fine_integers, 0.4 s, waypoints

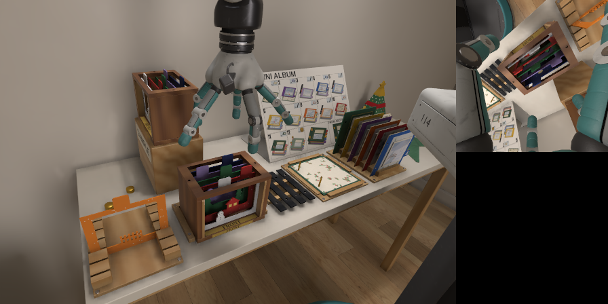R 485 -84 253, -1 0 -100, 61 -79 -1, 141, tips 0 -78 146, 113 -36 129, 46 64 146, -45 64 146, -113 -36 129. Camera 422 385 486, 12 -85 -52, -98 -17 5
48495,-8382,25332,-29689,-10097,108,14067,0,-7830,14629,11266,-3645,12891,4601,6363,14644,-4550,6356,14612,-11255,-3631,12899

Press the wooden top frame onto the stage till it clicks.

done
